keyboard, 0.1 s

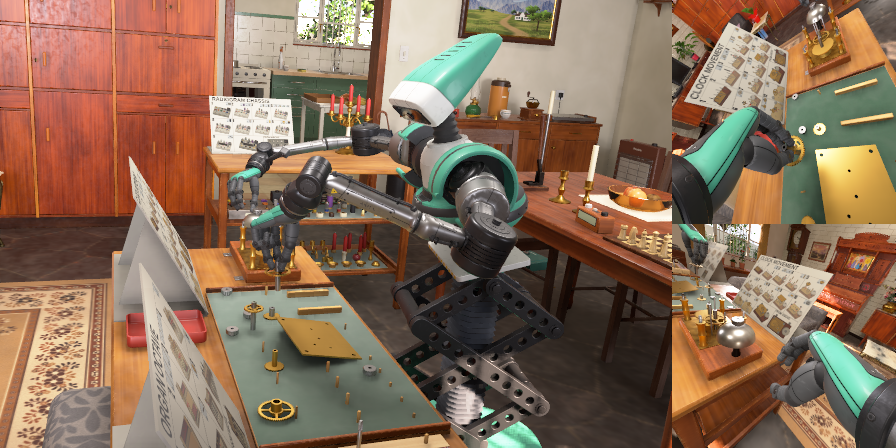R -228 498 1861, 12 85 -51, -63 -33 -70, 36, tips 15 21 124, 24 72 125, 7 72 126, -10 41 66, -21 40 59. L -82 435 1216, 0 100 -1, 68 -1 -73, 2, tips 15 -37 124, 24 -54 125, 6 -54 125, -10 -42 60, -22 -40 54. Base. Camera 595, 2 27 96, 100 -8 0

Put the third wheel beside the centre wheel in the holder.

R> x1 L> a3 r3 w23 x2
